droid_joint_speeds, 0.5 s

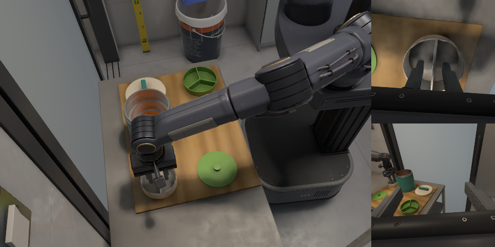R joints 69 -13 -6 144 69 87 29, 292 -272 1122, 85 52 -11, 52 -85 0, 110. L joints 28 64 24 52 135 -67 97, 615 384 827, 0 0 -100, 99 12 0, 32. Torso joints 533. Base. Camera 531 801 1685, -1 -56 -83, -99 10 -6

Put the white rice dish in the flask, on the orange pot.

[0.00, 0.00, 0.00, 0.00, 0.00, 0.00, 0.00, 0.00, 0.00, -0.01, 0.01, 0.01, 0.00, -0.01, -0.02, 1.00, 0.000, 0.000, 0.000, 0.000]
